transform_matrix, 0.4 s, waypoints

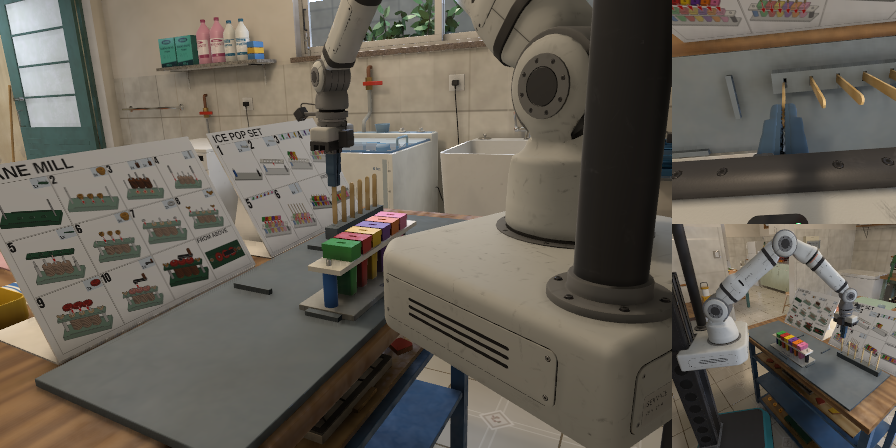R 676 -46 966, 4 1 -100, 47 -88 1, 2. Base. Camera -287 516 1171, 83 -49 -26, -52 -86 -5
matrix: 0.882 0.471 0.035 0.676 0.471 -0.882 0.008 -0.046 0.035 0.009 -0.999 0.966; gripper: 0.002
base: 0.000 0.000 0.000

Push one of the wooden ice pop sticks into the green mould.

matrix: 0.880 0.474 0.024 0.553 0.474 -0.880 0.010 0.023 0.026 0.002 -1.000 1.030; gripper: 0.000
